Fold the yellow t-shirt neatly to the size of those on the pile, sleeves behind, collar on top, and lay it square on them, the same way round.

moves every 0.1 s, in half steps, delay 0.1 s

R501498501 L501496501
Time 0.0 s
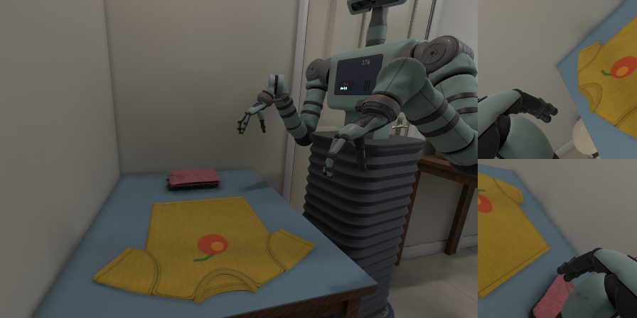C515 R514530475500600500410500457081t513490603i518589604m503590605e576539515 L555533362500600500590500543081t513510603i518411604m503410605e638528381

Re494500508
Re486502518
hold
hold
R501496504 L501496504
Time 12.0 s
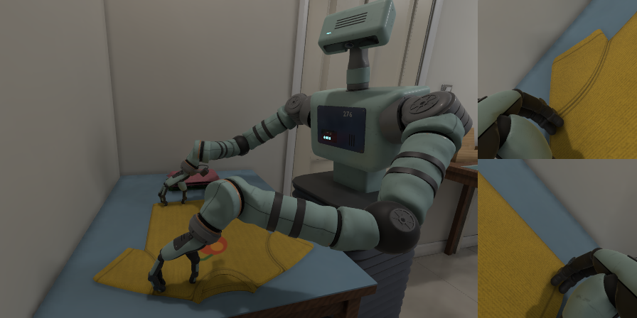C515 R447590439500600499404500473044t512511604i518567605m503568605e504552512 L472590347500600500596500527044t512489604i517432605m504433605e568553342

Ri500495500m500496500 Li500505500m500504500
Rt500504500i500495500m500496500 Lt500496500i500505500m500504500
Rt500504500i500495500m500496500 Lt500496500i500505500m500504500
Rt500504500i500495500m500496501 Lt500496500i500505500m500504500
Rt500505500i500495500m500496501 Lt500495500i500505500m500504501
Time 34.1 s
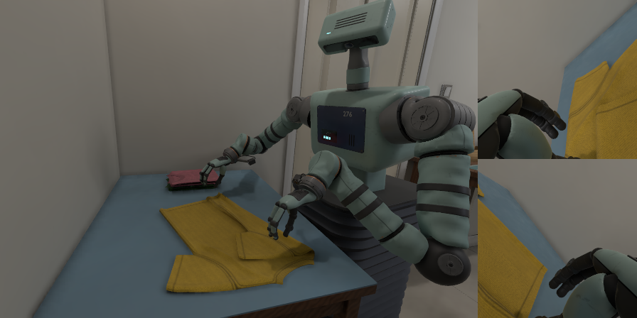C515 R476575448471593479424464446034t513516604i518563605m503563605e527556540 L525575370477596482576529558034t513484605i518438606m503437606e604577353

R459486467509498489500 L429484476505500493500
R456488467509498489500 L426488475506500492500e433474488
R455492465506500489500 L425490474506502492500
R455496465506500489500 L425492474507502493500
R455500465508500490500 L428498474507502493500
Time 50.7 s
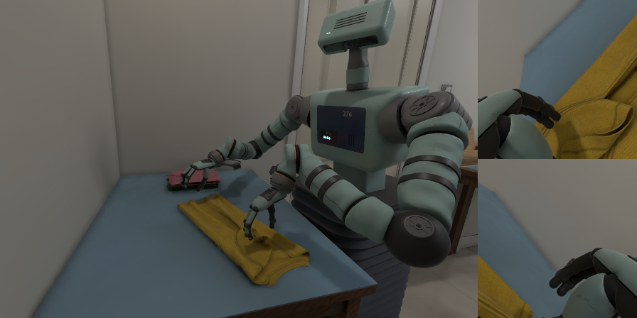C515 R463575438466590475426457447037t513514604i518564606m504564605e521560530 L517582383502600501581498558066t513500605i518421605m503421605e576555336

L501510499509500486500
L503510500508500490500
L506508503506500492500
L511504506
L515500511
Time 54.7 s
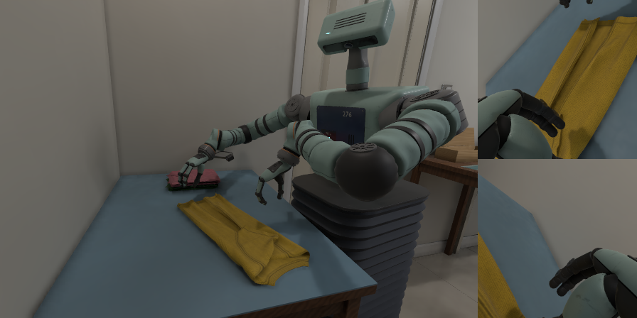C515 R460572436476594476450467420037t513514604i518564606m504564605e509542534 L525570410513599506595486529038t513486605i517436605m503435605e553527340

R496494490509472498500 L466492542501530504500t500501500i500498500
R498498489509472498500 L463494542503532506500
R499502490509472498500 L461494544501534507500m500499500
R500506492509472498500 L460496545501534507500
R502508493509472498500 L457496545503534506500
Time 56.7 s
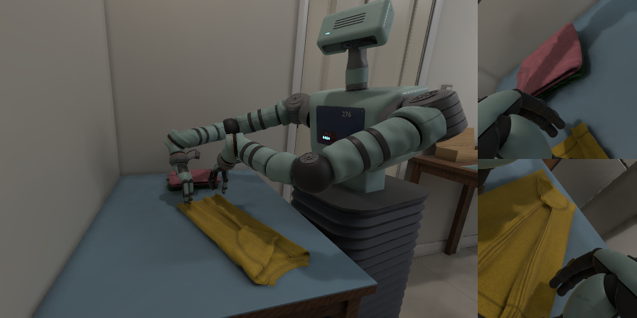C515 R459583432499600497544498410037t513514604i518564606m504564605e492532509 L484582450501600499567499426037t513485605i518436605m503436605e543539373

R503502497504490499500 L503510500501506501500
R503498500
L503496500500500500500
R503496500
hold
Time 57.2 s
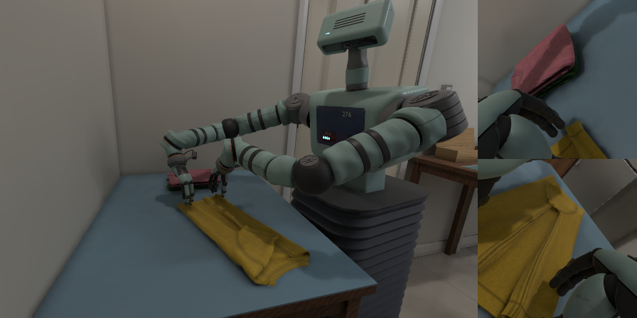C515 R459584432500600500550499413037t513514604i518564606m504564605e492532506 L484584450500600500564500423037t513485605i518436605m503436605e544540374

hold
L503496497
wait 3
R503500497 L503500500
R504504499 L504504499
R506508497 L503508497
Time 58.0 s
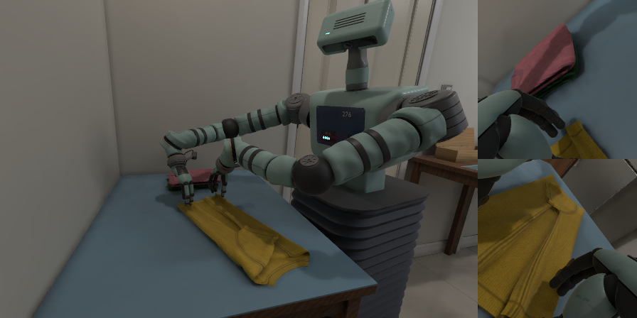C515 R459584431501600500550499413037t513514604i518564606m504564605e492533505 L484585450500600500564500423037t513485605i518436605m503436605e544541374

R506508497 L503510497
R506510497 L504512499
R506512497 L504512499
R507512499 L504512499
R507512499 L504510499
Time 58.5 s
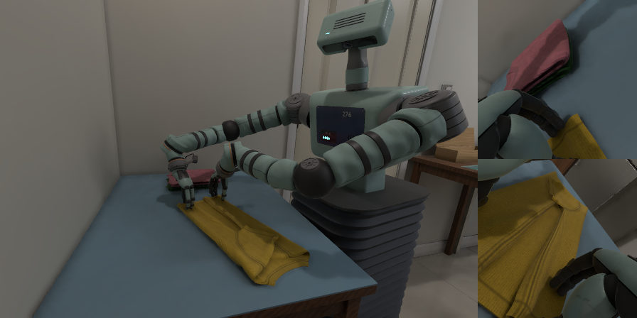C515 R459588431501600500549500413037t513514604i518564606m504564605e492534505 L484588450500600500564500423037t513485605i518436605m503436605e545542375

R504508499 L504508499
R504506499 L504506499
hold
L503504497
Li501501501
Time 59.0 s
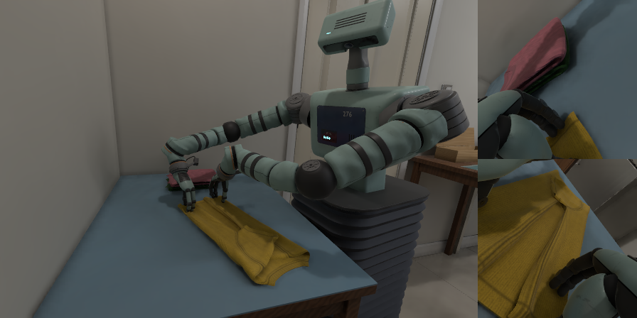C515 R460589431500600499549499413038t512513604i518563605m504564605e493536504 L485590450500600500564501423037t512485604i517436605m503436605e545543375

Lm500500501
Rt501503501i500497500m500498501 Lt500497500i500502501m500502501
Rt501505500i500495500m500496500 Lt500495500i500506500m500504500
Ri500495500m500495500 Lm500505500
Rt501506500i500494500m500495500 Lt500495500i500507499m500505500
Ri500494500m500495500 Lt500496500i500507499m500505500
Rt501505500i500494500m500496500 Lt500496500i500506500m500505500
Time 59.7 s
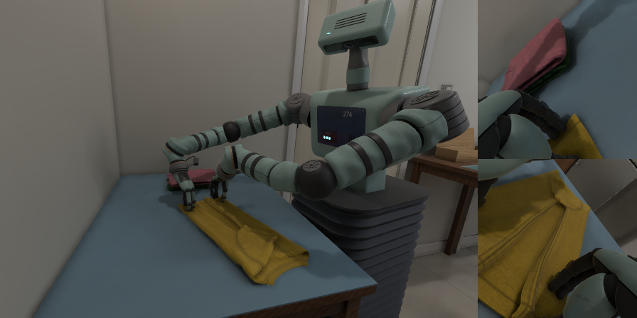C515 R460589431500600500549500413030t512515605i517558606m504558605e493536504 L485590450500600501564501423027t512481605i517441605m503440605e545543375

Rt500506500i500494500m500495500 Lt500495500m500504500
Rt500507499i500493499m500496500 Li500505500m500504500
Ri500493499m500496500 Lt500495500i500506500m500504500
Rt501507499i500493499m500495500 Lt500495500i500506500m500504501
Rt501505500i500495500 Lt500495500i500506500m500504501
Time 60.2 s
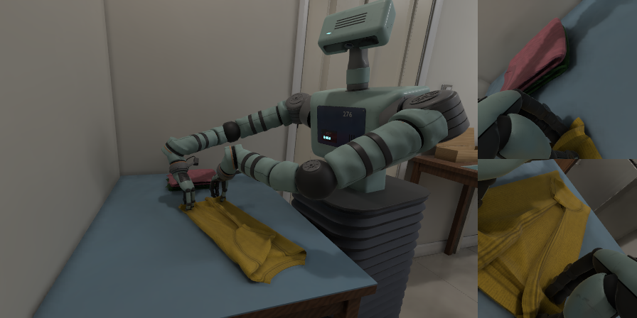C515 R460589431500600500549500413019t512520604i518550605m504552605e493536504 L485590450500600500564501423016t512476605i517447606m503447605e545543375

Rt501505500i500495500m500496500 Lt501494499i500507499m500505500
Rt501505500i500495500m500496500 Lt501493500i500507500m500506500
Rt501507500i500494499m500496500 Li500507500m500506500
Rt501502500i500493499m500495500 Lt500498500i500502499m500506500
Ri500493498m500495500 Li500501499m500506500
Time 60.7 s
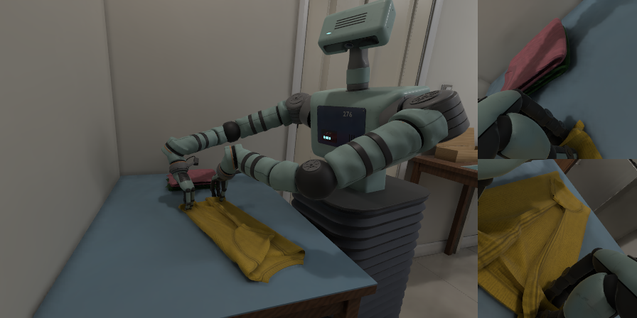C515 R460589431500600500549500413011t512522605i518545606m504547605e493536504 L485589450500600500564501423008t512473606i518453607m503453606e545543375

Rm500495500 Li500500498m500507499
Rm500495500 Lt501488497i500509497m500503498
Rm500495500 Lt503475491i498518493m501506496
Rt501511498i499497499m500498499 Lt505464483i497525488m501510494
Rt502524493i498488495m500494496 Lt506463480i496525486m501511493
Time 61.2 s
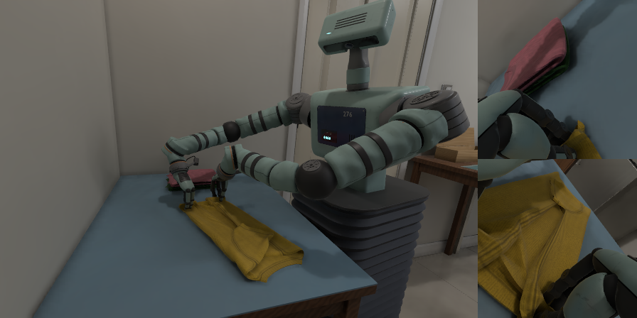C515 R460589430500600500550500413008t512521605i518541605m504541606e493536504 L485590450500600500564500423002t512472605i520458606m504456605e545543375

Rt504536485i497481490m501491494 L501506499t506462480m501512493
R501506501500500500500t505536482i497478487m501489493 Li496524486
Rt505537482i496478487m502488494
Lm503511494
hold
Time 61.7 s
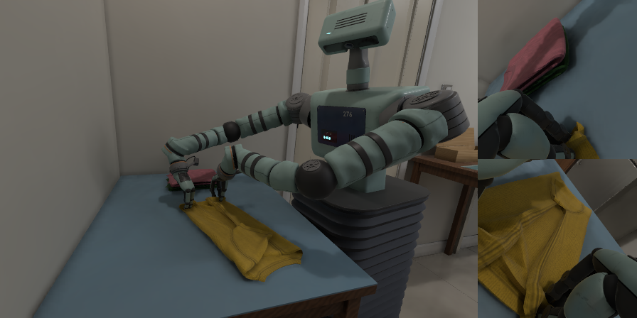C515 R460589431500600500550500413002t512525605i518540605m503540605e493536504 L485590450500600500564500423001t510471605i518459605m501457605e545543375

Rt505537482i496477486m501487493
hold
hold
Rt505538481
Rm501487492
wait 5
R506494495 L506494492
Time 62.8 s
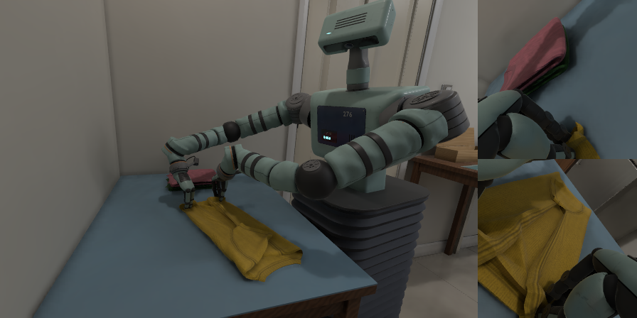C515 R460589431500600500550500413002t512525605i518540605m503540605e493536504 L485590450500600500564500423001t511471605i518459605m507457605e545543375

R510482488503500500500 L511482485501500501500
R515470481 L515470478503500503500
R519460477503500503500 L521460475503500503500
R521454473504498504500 L524456473504500502500
R524452470506498503500 L523454471506500503500
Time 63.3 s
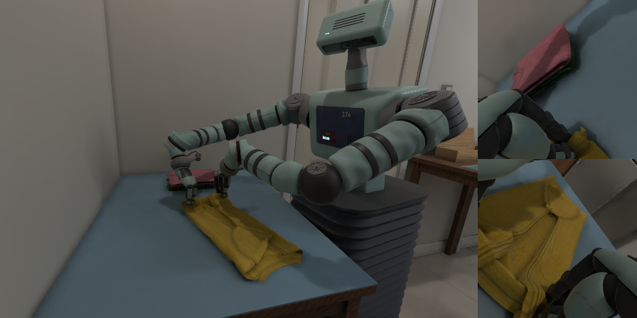C515 R464582426498600502550503413002t512526605i518540605m503540606e491532503 L489582444498600502564503423001t511471605i518459605m507457605e547542365

R526452469504500502500 L524452467506500503500
R524450467504500502500 L526452466506500503500
R526452466506500503500 L526454466506500503500
R527454464504500504500 L527454464504500502500
R527456464504498504500 L527458464504500502500
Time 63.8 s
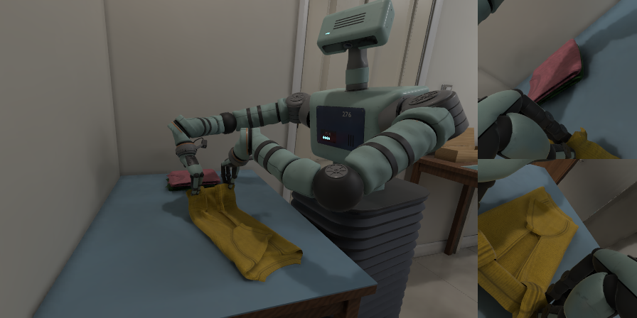C515 R470569417495600507550509414002t512526605i518540605m503540606e488524498 L495569435494600507564509424001t511471605i518459605m507457605e550539352

R526460466506498503500e492470467 L526462466506500503500
R524466467506500503500 L524466467506500503500
R523470468 L524472470504500502500
R521476473503500503500 L522476474504500502500
R518480478503500503500 L518480478503500503500
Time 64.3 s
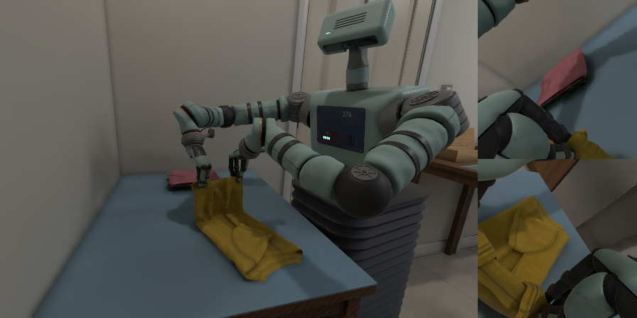C515 R475561408492599511550513414002t512526605i518540605m503540606e487518492 L501561427492599512564514425001t511471605i518459605m507457605e555537344

R516484482504500502500 L515486481501500501500
R513488485 L512490484503500500500
L509492492
L504496499
hold
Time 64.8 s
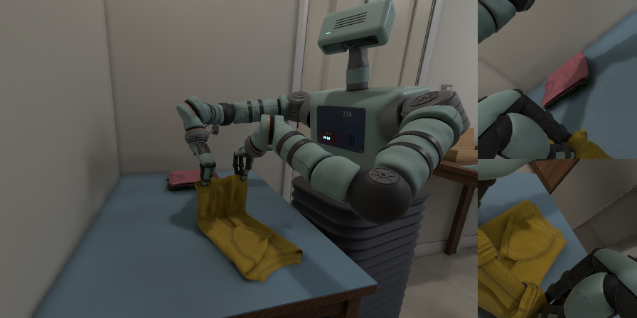C515 R478559405491599513550516415002t512526605i518540605m503540606e486516488 L503559423491599514564517425001t511471605i518459605m507457605e558536338

R503496500
hold
R503498500
hold
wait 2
R504494496501500501500 L504494496
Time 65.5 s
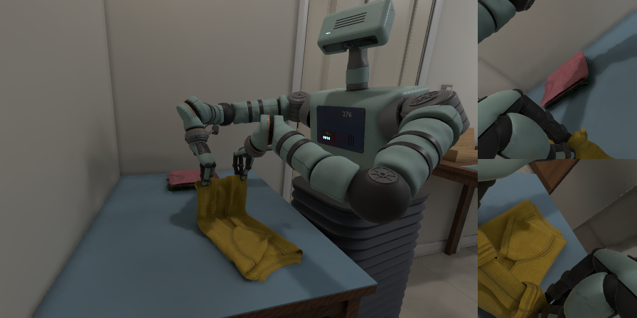C515 R478559405491599513550516415002t512526605i518540605m503540606e486516488 L503559423491599514564516425001t511471605i518459605m507457605e558536338

R510492491 L509492489501500501500
R512490486503500503500 L512492486503500503500
R515490484 L515492484503500503500
R516492482503498503500 L517492480
R517492480503498503500 L517492480503500503500e524510481
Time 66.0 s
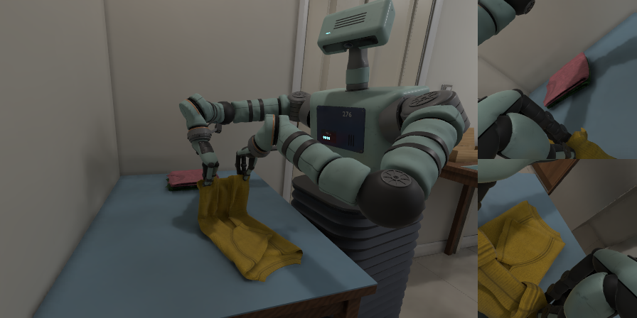C515 R481557401489598515550518415002t512526605i518540605m503540606e486515485 L506558420489598515564519425001t511471605i518459605m507457605e561536335

R518494475503500503500 L518492475506500503500e529514482
R521496473504500502500 L522496474504500502500
R523496471506500503500 L523500471504498502500
R524500470504500504500 L523502468504498504500
R526504469504500504500 L526504469504500504500
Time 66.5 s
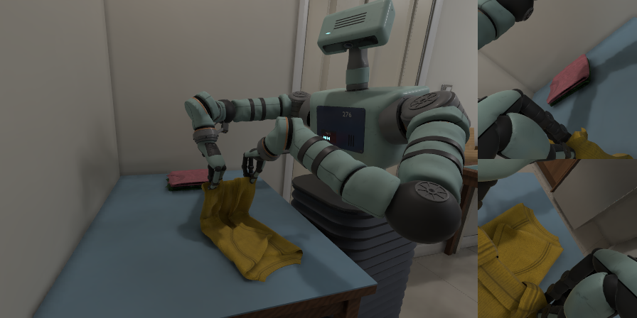C515 R486557394486597519550523416002t512525605i518540605m503540606e487513477 L511557412486597519564523427000t511471605i518459605m507456605e570538329

R526508469504500504500 L526510469506500503500
R524514467504498504500 L526514466506500503500
R526518466506498503500 L526518466506500503500
R527522467506500503500 L527522467506500503500
R527524467504500504500 L527526467506500503500
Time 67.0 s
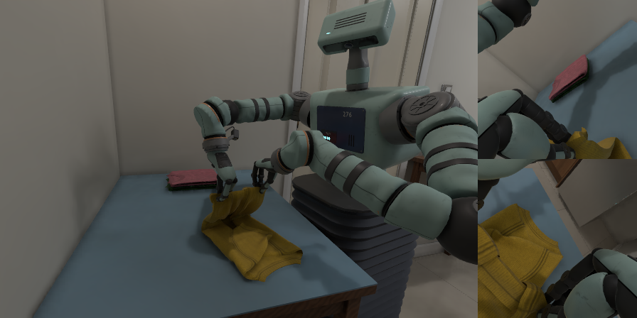C515 R492561384483596524550529418002t512525605i518539605m503540606e490513466 L517561403483596524563529428000t511471605i518459605m507456605e584541322

R524526467504500504500 L526530466
R526530469504500504500 L524532467503500503500
R524532470504500504500 L524532470504500504500
R523532471503500503500 L523532471506500503500
R522532474503500503500 L521532473504500502500
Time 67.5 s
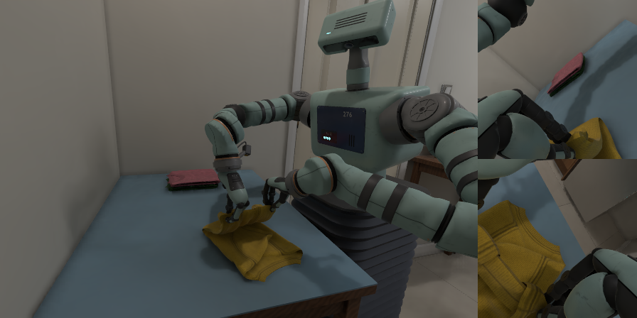C515 R499571374480594529548535420002t512525605i518539605m503539605e497517452 L525571392479594529562535430000t511470605i518459605m507456605e604544318

R521530475503498503500 L521532475503498503500
R518528478503498503500 L519530477503498503500
R517528480503500503500 L517528480504500502500e534508504
R515526484503500503500 L514526482
R513520485 L512522486501500501500
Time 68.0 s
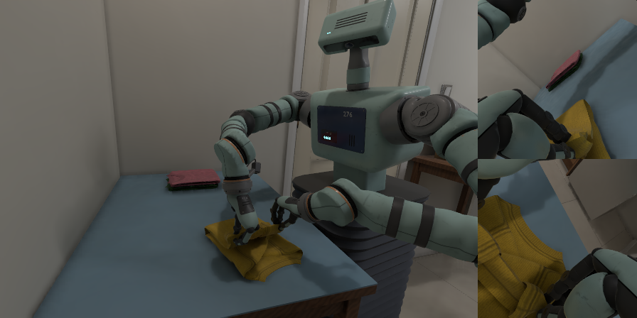C515 R503579368477592532548539421002t512525605i518539605m503539605e503520444 L529580386477592532562539432000t511470605i518459605m507456605e613545318

R512516489501500501500 L512518489501500501500
R509514492 L509514492501500501500
L504506496
hold
R501498504
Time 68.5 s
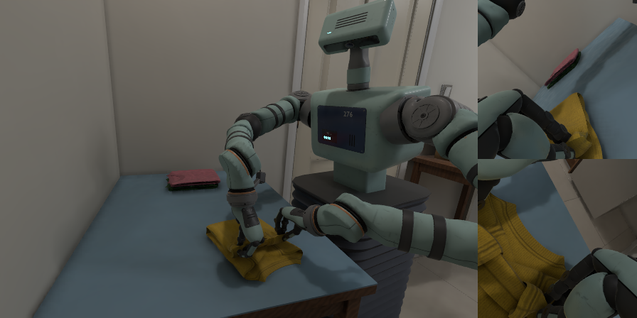C515 R505583365477592533548540422002t512525605i518539605m503539605e508523440 L531584383476591533562540432000t511470605i518459605m507456605e618546318

L501498504
R503496503
hold
L501496504
L501496507
hold
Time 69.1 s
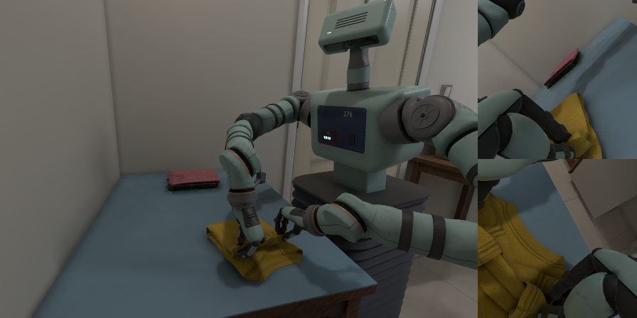C515 R506583365477592533548540422002t512525605i518539605m503539605e508523440 L531584383476592533562540432000t511470605i518459605m507456605e618546318

hold
hold
R501496501499500499500t504534484i497482489m501491494 L501496501499500499500t506468484i497520489m497509495
R501496501496500498500t502515495i499501499m500508500 L501496501496500496500t503489495i500500498m497496499
R500496503493500495500t501490500i501525502m500527502 L500496503493500495500t502515500i500477501m498479501
R501494504492500494500t501480500i500531501m500528501 L500496503492500497500t502525500i500472501m499476500
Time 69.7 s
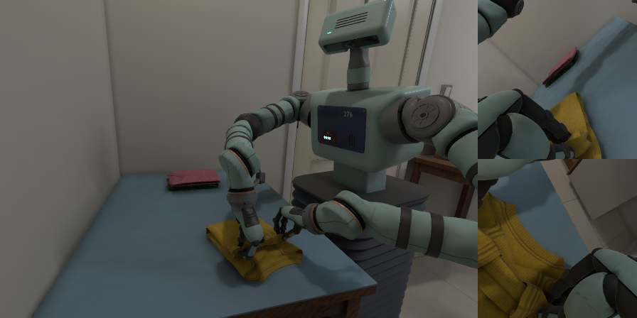C515 R506583365478592531548538421004t512527604i518543605m503544606e508523440 L531584383478593531562537432002t511470604i518456606m505453605e617545318

R501494504492500494500t500474500i499528499m500523499 L501494501492500494500t502529500i499474499m498478500
R501496504492500494500t500484499i499516498m500513498 L503494503490500492500t501517499i499484498m498486499
R500496503489500494500t500494499i500506499 L503496503490500492500t500505499i500493499m499494500
R500494503488500492500 L500496503490500492500i500498500
R501496501489500491500t500501500 L500494503489500494500
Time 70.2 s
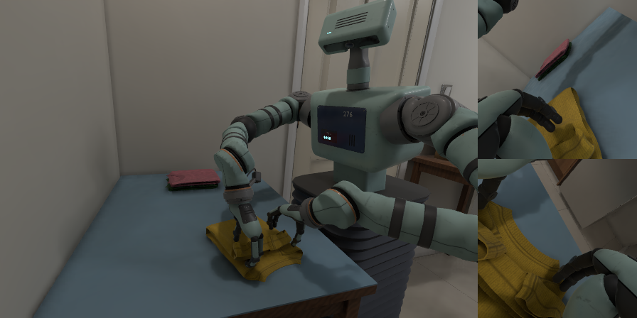C515 R506583365483596522551528418055t513505604i518573605m503572605e505525444 L531584383484596523564528429056t513495604i518427605m503427605e614543317

R500496503490500492500 L500494503489500494500
R500494503489500494500 L501496501490500492500
R503496503489500494500 L501496501490500492500
R503496503492500494500 L501494501490500492500
R501496504492500494500 L500494503492500494500
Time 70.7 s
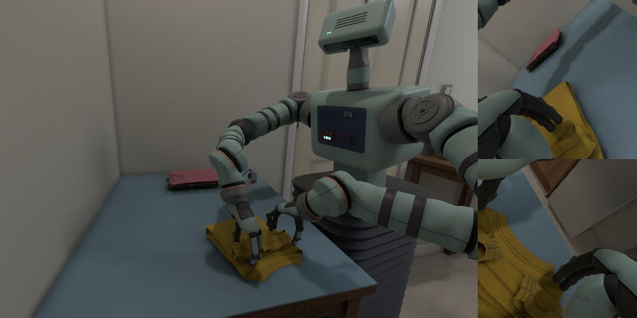C515 R506583364490599513552516416055t513506604i518573605m503573605e502528449 L531583383491599513566516427055t513494604i518427605m504427606e609541316

R503496503493500495500 L501496504493500495500
R501496501494500497500 L503496503494500497500
hold
hold
hold
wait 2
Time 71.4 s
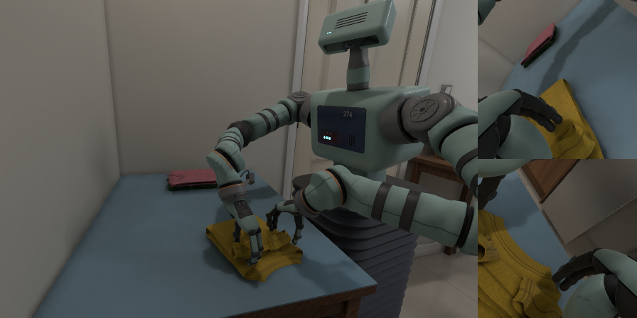C515 R506582364493599508552510416055t513506604i518573605m503573605e502530451 L532583383494599509566511426055t513494604i518427605m504427606e606540316

R501498507
hold
R500496506
hold
hold
hold
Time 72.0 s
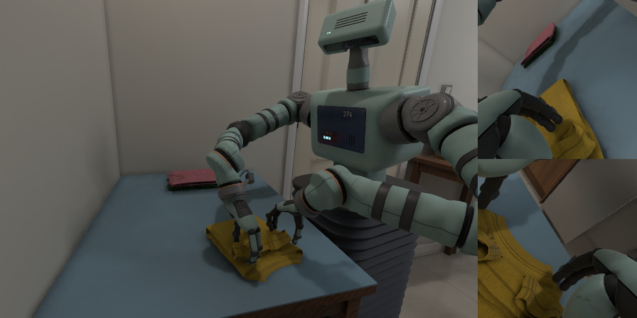C515 R506583365493599508552510415055t513506604i518573605m503573605e501530452 L532583383494599509566511426055t513494604i518427605m504427606e606540316

R501498504492500494500 L498498507492500494500
R500502508484500488500 L495500513484500488500
R495506513482500486500 L492504515479500486500
R494508514482500486500e496526528 L494506514481500488500
R498506510484500488500 L498506510484500488500
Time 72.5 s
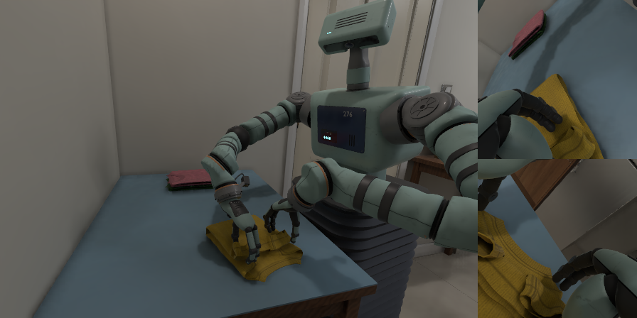C515 R505584366502600497553497415055t513506604i518573605m503573605e500535457 L530584384502600497567496426055t513494604i518427605m504427606e598540317

R500504506485500489500 L501504504485500489500
R506502497489500494500 L506502497490500492500
R510500491494500497500 L509500492494500497500
R513498485 L512498486
R515498484499500499500 L516498482499500499500
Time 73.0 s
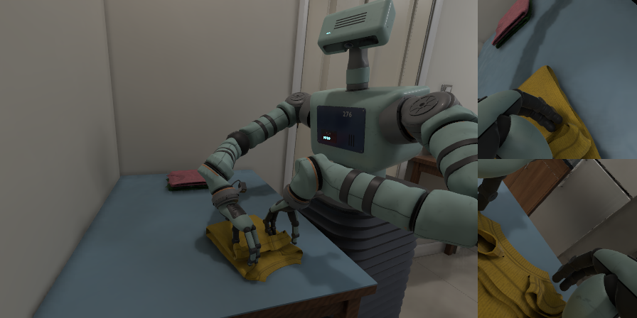C515 R507585364509599487552485416055t513506604i518573605m503573605e501540459 L532586383509599487566485427055t513494604i518427605m504427606e593538317

R516496482 L517496480
R515496481 L515496481
R518496481t500500501 L516496482
R518496481 L518496481
R518494481 L518498481
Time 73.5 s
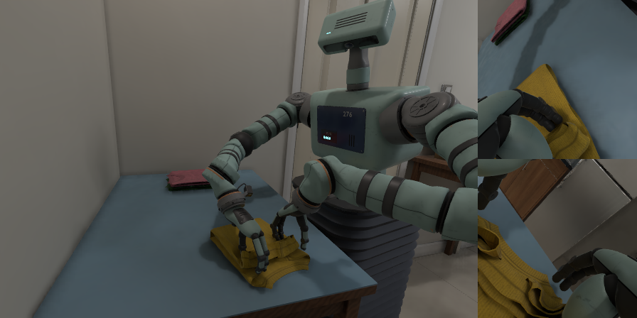C515 R511585359510599487552484416055t513505605i518573605m503573605e504540455 L536585377509599487566484427055t513494604i518427605m504427606e598535315

R516496482 L517498480
R518496481 L517496480
R515496481 L517496480
R516496482 L515496481
R516496482t500501499 L515496484
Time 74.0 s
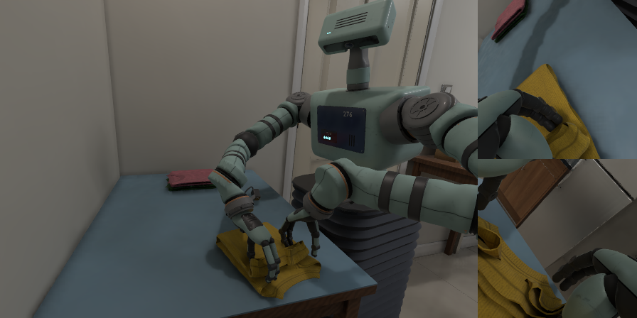C515 R515585353510599487552484416055t513505605i518573605m503573605e508539449 L540585371509599487566484427055t513494604i518427605m504427606e605531312

R515494484 L513494485
R512490486 L513492485
R512484489503500503500 L513488488503500503500
R510478491505500506500t500499500 L510480491507500505500
R509472495510500508500 L507472493510500508500
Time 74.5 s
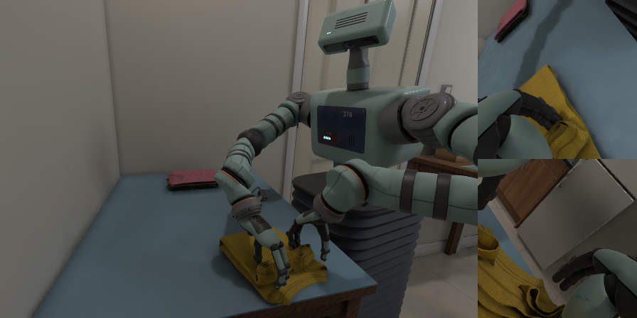C515 R518583348508599489552486416054t513506604i518573605m503573605e511537443 L544583366508599489566487426055t513494604i518427605m504427606e612526311

R504464499514500509500 L503464497512500510500
R500456503514502509500 L500456503514500509500
R497450508511500509500 L497454508511500506500
R494452514 L494456514507500505500
R492460518 L492460515
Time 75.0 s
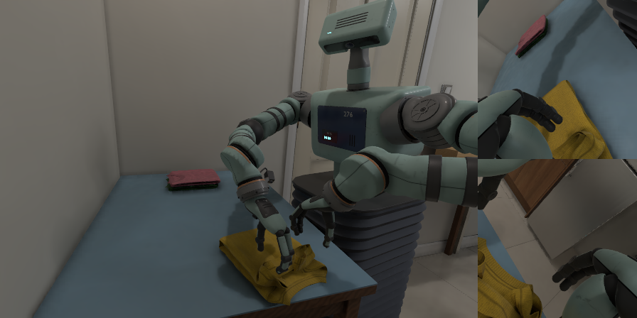C515 R518573348500600500553500415055t513506604i518573605m503573605e510527439 L544573367500600499567499426055t513494604i518427605m504427606e618519309

R495476513 L494474511
R500490506
hold
hold
hold
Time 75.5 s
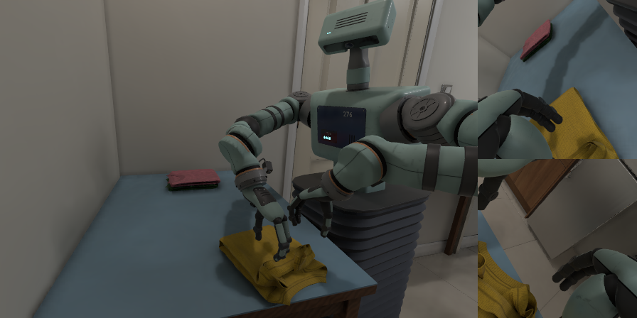C515 R517569350500600500553500415055t513506604i518573605m503573605e507525441 L542569368500600500567500426055t513494604i518427605m504427606e616517309

R500496506t500504500i500496500m500497500 L500498506t500496500i500503500m500503499
R497496508t500510500i500491500m500492500 L497496508499502499500t500490500i500509500m500509500
R495496510t500513500i500487500m500488500 L494496511t500487500i500512500m500512500
R494496514499500499500t500512500i500488500m500488500 L492496512t500488500i500512500m500512500
R494496517t500510500i500488500m500488500 L491496514497500500500t500490500i500512500m500512500
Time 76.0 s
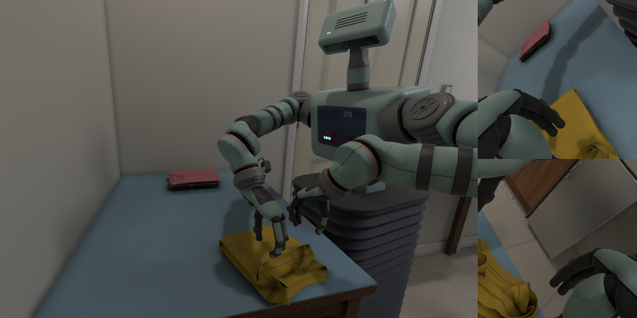C515 R516569351500600499553499415036t513515604i518563605m503564605e507525442 L541569369501600500566500425036t513485604i518437605m504437605e614518309

R492496518497498500500t500509500i500495500e487500515 L489496518496502498500t500491500i500505500m500505500
R488496522496498498500t500502500i500495500m500495500e485502516 L489498521t500498500i500505500m500505500
R486498523t500503500i500496500m500496500 L486500521499502499500t500497500i500504500m500504500
R488502525497498497500t500501500i500498500m500499500 L485502522497504497500t500497500m500503500
R488504525497498497500t500508498i500495499m500497499 L485506525t501492498i500505498m500503499
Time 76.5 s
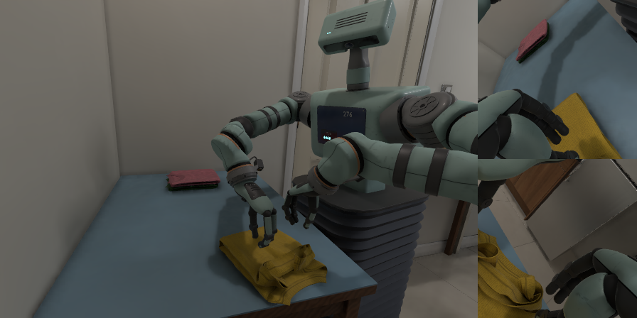C515 R513569356502600497554497416017t513523604i518553605m503553605e502526448 L538569374502600498565497424017t513477604i518447606m504447605e608522310

R485508525497498497500t500501500i500499500m500499500 L483508523496502498500t500499500i500501500m500501500
R485512525496498498500t500504499i500497499m500498499 L485512522496504498500t500496499i500503499m500502499
R489518524496498498500t501511496i499492497m500495498 L488518522496504498500t501490497i500507498m500504498
R491522519497498497500t500501500i500499500m500499500 L489522518496502498500t500501500i500499500m500499500
R492524515497498497500t500505499i500497500m500498500 L492524515497502497500t500504501
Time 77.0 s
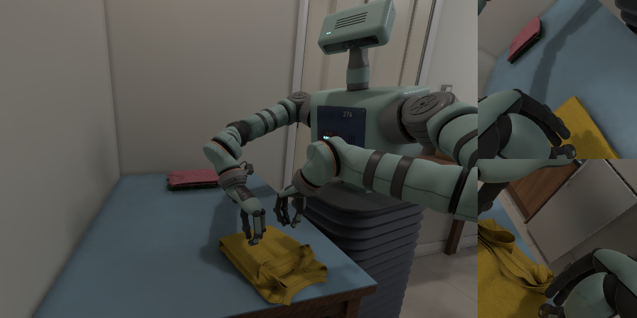C515 R509574362504600494555492417003t513532602i517547603m503549604e500531454 L534574379504600494562493422003t513468602i518453604m504450604e598527312

R495526513496498498500t499493502i500506502m500503501 L494524511497504497500
R500526508496498498500 L498526507496504498500
R500524506t500495502i500504501 L498526504
R501522504499498499500 L501524501499502499500
R504522502496498498500 L504520502497502497500
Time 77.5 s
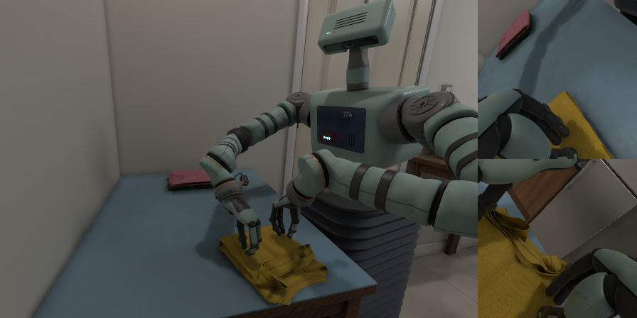C515 R508581363506599491557489418012t513527604i517552605m503552605e501536457 L532582381506599492560489421013t513474604i518448605m504448605e594532315

R503520500 L503518500496502498500e498518507
R503516500499498499500 L501516499
R504512499499498499500 L503512500499502499500
R503508500 L503510500t500498500m500501500
R503506500 L503506500t500494498i500503499m500502499
